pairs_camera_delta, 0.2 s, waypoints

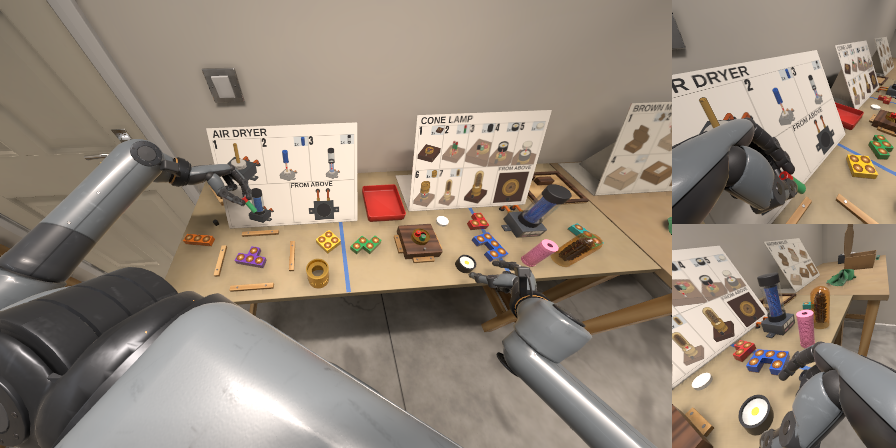R 394 124 582, -30 -7 95, 94 -20 28, 43, tips 17 6 123, 27 87 125, 6 44 75, -13 41 67. L -250 -69 603, 51 69 51, -40 72 -57, 4, tips 17 -36 123, 24 -58 124, 6 -56 124, -14 -43 57. Base. Head 28 52. Camera 588, 0 -62 -79

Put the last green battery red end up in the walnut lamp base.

R: position x=+0 y=-1 z=+0 rotation rx=-0.1 ry=-0.1 rz=-0.1 grip=-1 thumb thumb_x=+0 thumb_y=+0 thumb_z=+0 index index_x=+0 index_y=+0 index_z=+0 middle middle_x=+0 middle_y=+0 middle_z=+0 ring ring_x=+0 ring_y=+0 ring_z=+0 | L: position x=+55 y=+3 z=+4 rotation rx=-0.2 ry=+0.7 rz=+0.1 grip=-4 thumb thumb_x=+1 thumb_y=-13 thumb_z=-4 index index_x=-1 index_y=+7 index_z=-2 middle middle_x=+0 middle_y=+7 middle_z=-3 ring ring_x=+0 ring_y=+1 ring_z=+0 | base forward=+0 left=+0 turn_left=+0.0
